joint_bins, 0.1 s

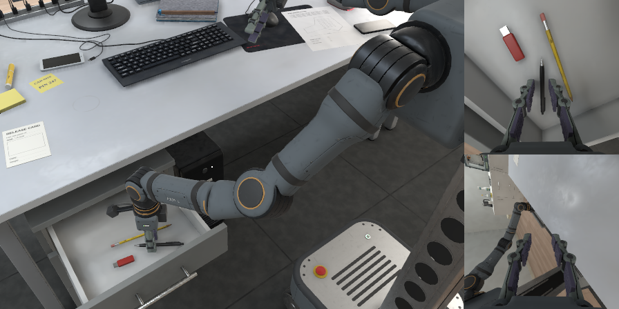R joints 72 -10 21 53 -102 -10, 609 66 395, -31 77 -55, 29 -48 -83, 40. L joints 6 41 56 42 -69 35, 395 560 26, 1 5 -100, 84 -55 -2, 28. Torso joints 570. Camera -239 753 974, 58 -42 -70, -59 -81 0

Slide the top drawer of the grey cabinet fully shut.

129 128 126 128 128 127 96 111 136 154 121 127 148 0 128
